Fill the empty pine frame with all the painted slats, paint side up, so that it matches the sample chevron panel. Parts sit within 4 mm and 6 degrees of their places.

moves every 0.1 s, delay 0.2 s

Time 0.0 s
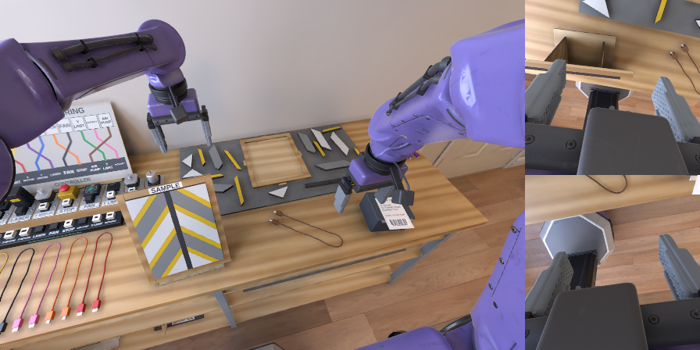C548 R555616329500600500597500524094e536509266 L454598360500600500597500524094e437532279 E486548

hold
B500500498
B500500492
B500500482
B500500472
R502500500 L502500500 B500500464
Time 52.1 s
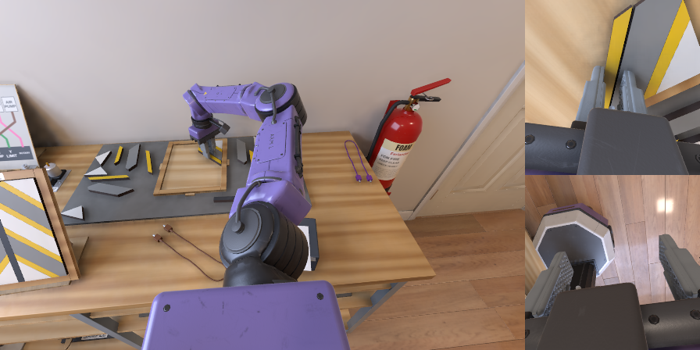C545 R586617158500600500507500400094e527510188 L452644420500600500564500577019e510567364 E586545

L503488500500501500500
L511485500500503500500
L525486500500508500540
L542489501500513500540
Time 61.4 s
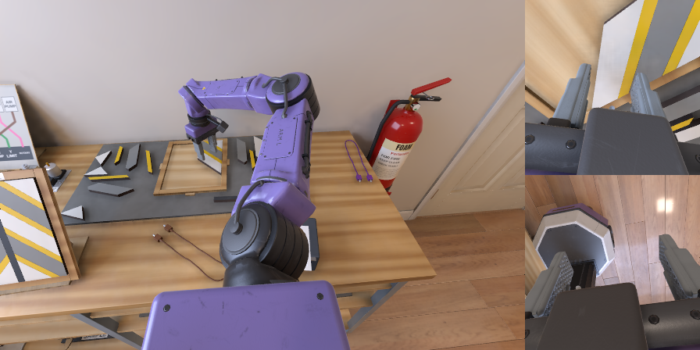C545 R586617158500600500507500400094e527510188 L452637412500600500565500576045e515561361 E586545

B456500501
B447500501
B440500501
B435500502
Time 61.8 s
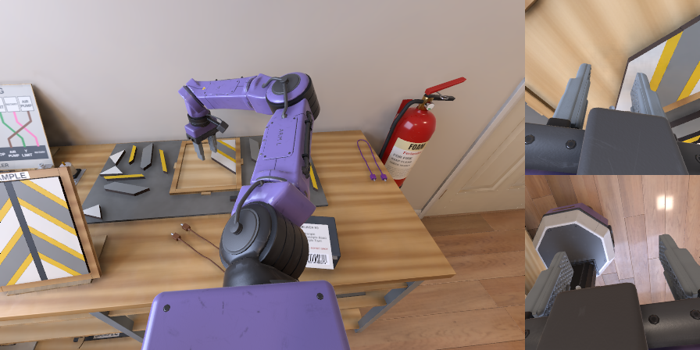C545 R586617158500600500507500400094e529510188 L452637412500600500565500576045e518561362 E586545

B432500502
B431500502
B431500501
B434500501
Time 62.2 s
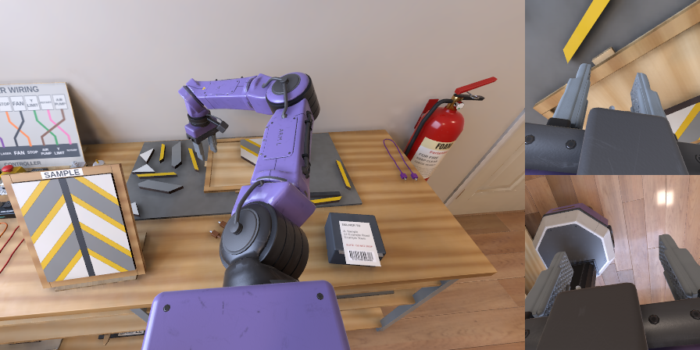C545 R586617158500600500507500400094e531510188 L452637412500600500565500576045e519561362 E586545

B440500501
B447500502
B455500501
B465500501
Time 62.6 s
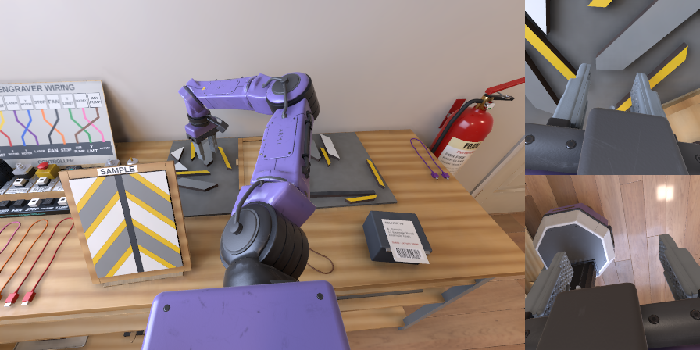C545 R586617158500600500507500400094e530510188 L452637412501600500565500576045e519561362 E586545

B477500500
B488500500
hold
hold
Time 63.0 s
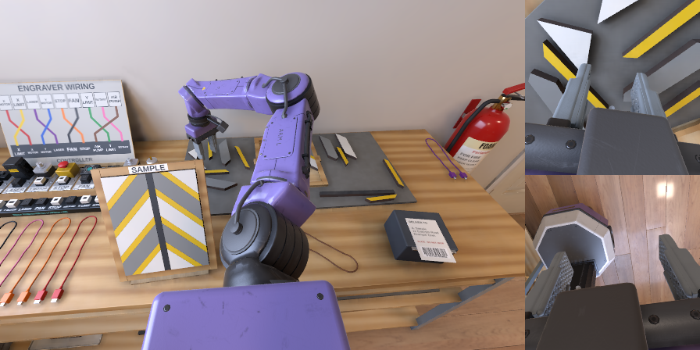C545 R586616158500600500507500400094e529510188 L453637412501600500565500576045e517561362 E586545

hold
hold
hold
hold
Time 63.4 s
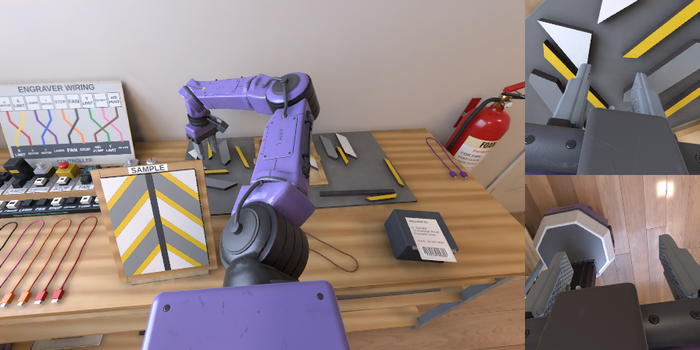C545 R586617158500600500507500400094e527510188 L452637412500600500565500576045e515561361 E586545

hold
L501499497500496500500
L502498494500491500500
L505497488500481500500
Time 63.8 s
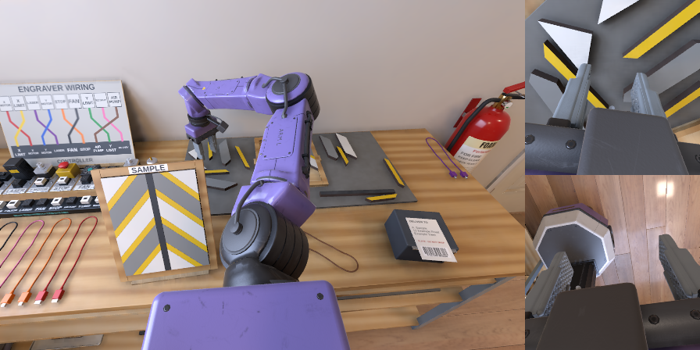C545 R586617158500600500507500400094e527510188 L452637412500600500565500576045e515561361 E586545

L509497482500472500500
L511499478500465500500
L511502477500463500500
L510506478500464500500
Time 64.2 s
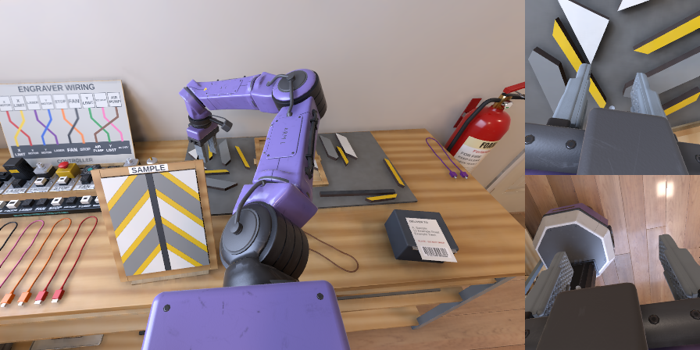C545 R586617158500600500507500400094e527510188 L454636407500600500544500590045e518559360 E586545

L508508481500467500500e512497495
L506508485499475500500e510499496
L504505490499483500500e506501498
L503503495
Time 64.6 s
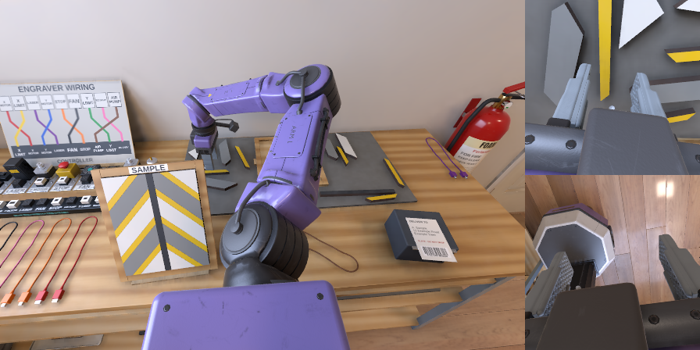C545 R586617158500600500507500400094e527510188 L457638400500600501503499600045e524555358 E586545

L501501498500496500500
hold
hold
hold
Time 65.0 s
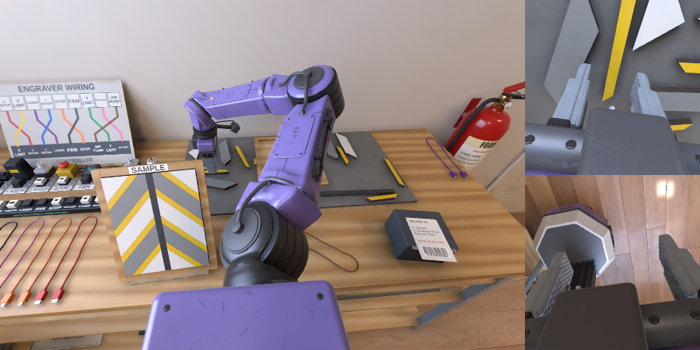C545 R586617158500600500507500400094e527510188 L458639398500600500492500600045e525556357 E586545

L499501501
L498501501500501500500
L497503501
L497505501500501500479
L497507501
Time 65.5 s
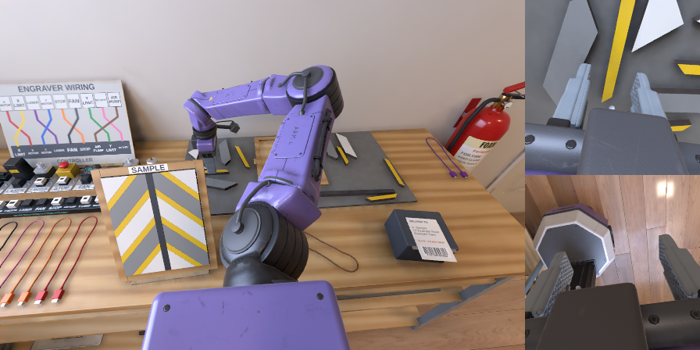C545 R586617158500600500507500400094e527510188 L458640398500600500492500600045e525556357 E586545

L498508500
L499510500
L500511500
L501510500
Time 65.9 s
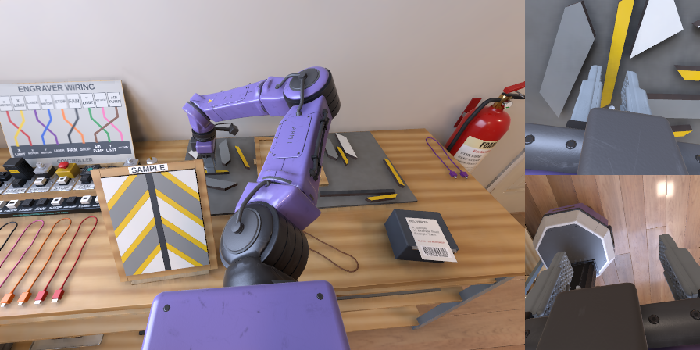C545 R586617158500600500507500400094e527510188 L457642399500600500493500600024e524557358 E586545

L500507500
L500504500
L500503500
hold
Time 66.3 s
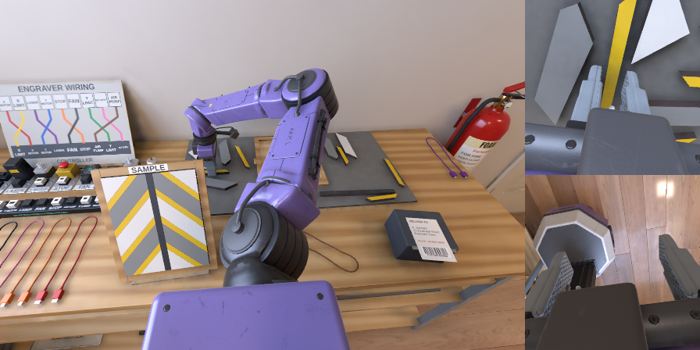C545 R586617158500600500507500400094e527510188 L457645399500600500493500600024e523558358 E586545

hold
hold
L500499500500500500486
hold
hold
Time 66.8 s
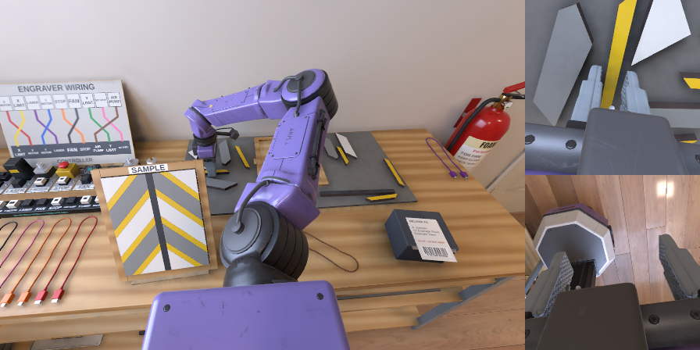C545 R586617158500600500507500400094e527510188 L457646399500600500493500600024e523558359 E586545

L500500500500500500497
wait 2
L500497499
L500493499
L500487500
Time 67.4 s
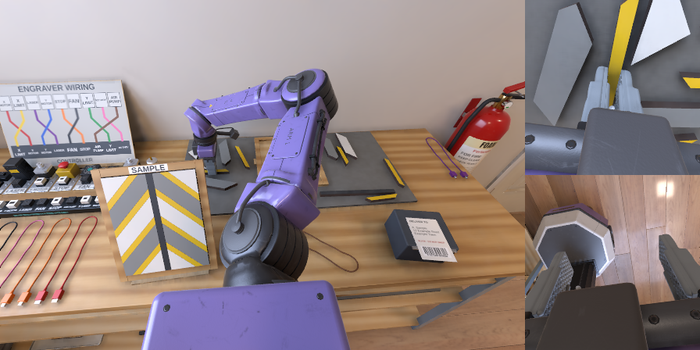C545 R586617158500600500507500400094e527510188 L457646399500600500493500600012e523558359 E586545

L501483500
L507482501500502500500
L517483502500505500500
L536488504500510500500e525491486
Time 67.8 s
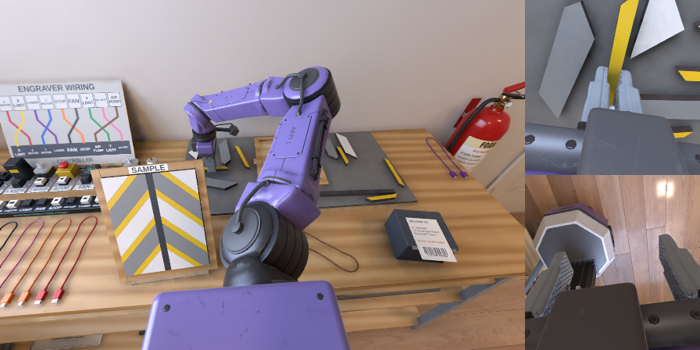C545 R586617158500600500507500400094e527510188 L457641399500600500493500600012e524557358 E586545

L554492505500515500500e534490480
L567494506500519500500e539490475
L572492506500520500500e538489472
L573493507500520499500e536491470
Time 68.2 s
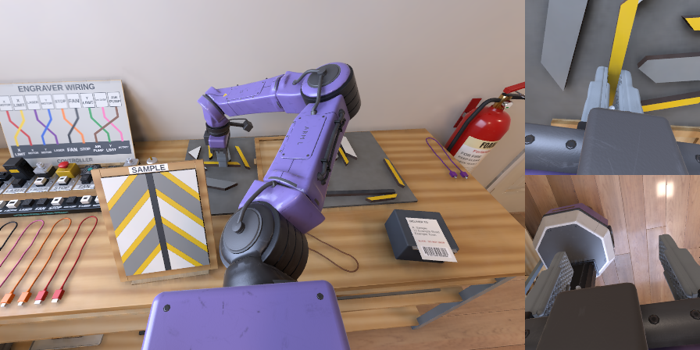C545 R586617158500600500507500400094e527510188 L470637400500600500506500600012e531553353 E586545

L574494507499520499500e532493471
L574497507499520500500e529496472
L574499507500520500500e526497473
L574502507500520499500e523500475
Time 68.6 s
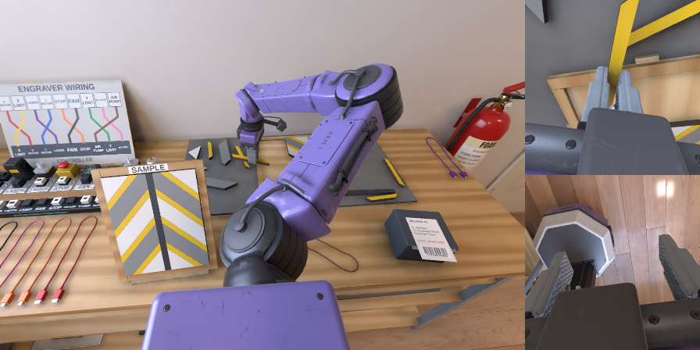C545 R586617158500600500507500400094e527510188 L496635402500600500530500595012e544550343 E586545

L573504506500520499500e519503479
L570506506500519499500e516505483
L564507506500517500500e513506487
L549506505500513500500e509506492
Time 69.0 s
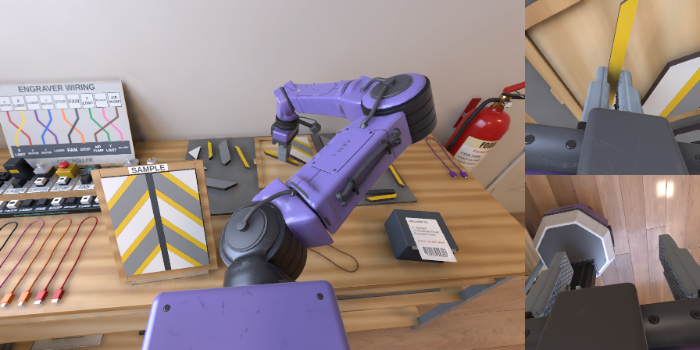C545 R586617158500600500507500400094e527510188 L522636405500600500552500585012e553550334 E586545

L533505503500509500500e506505495
L516503501500505499500e503503498
hold
hold
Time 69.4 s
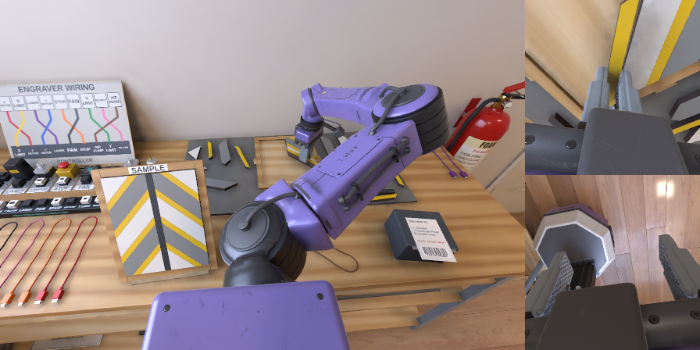C545 R586617158500600500507500400094e527510188 L538638406499600500564501576012e557552330 E586545

L500500500
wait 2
L500504501
L500508501
L500511500
